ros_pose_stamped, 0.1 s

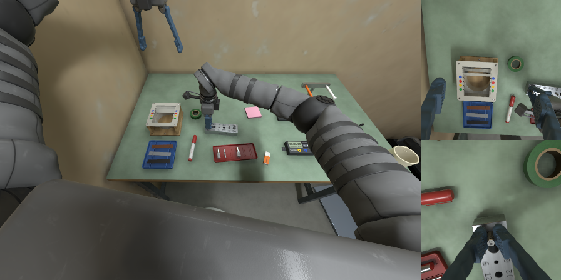R 521 102 47, 0 0 -100, 100 9 0, 8. L 614 293 336, 0 0 -100, 6 -100 0, 124. Camera 88 13 593, 53 10 -84, 18 -98 0
right_pose: {position: {x: 0.5213, y: 0.1020, z: 0.0468}, orientation: {x: 0.676, y: 0.737, z: 0.002, w: 0.001}}
right_gripper: {position: 0.0079}
left_pose: {position: {x: 0.6144, y: 0.2927, z: 0.3364}, orientation: {x: 1.000, y: 0.030, z: 0.000, w: 0.000}}
left_gripper: {position: 0.1240}

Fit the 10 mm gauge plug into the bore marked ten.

right_pose: {position: {x: 0.5212, y: 0.1020, z: 0.0456}, orientation: {x: 0.676, y: 0.737, z: 0.002, w: 0.001}}
right_gripper: {position: 0.0301}
left_pose: {position: {x: 0.6145, y: 0.2928, z: 0.3363}, orientation: {x: 1.000, y: 0.030, z: 0.000, w: 0.000}}
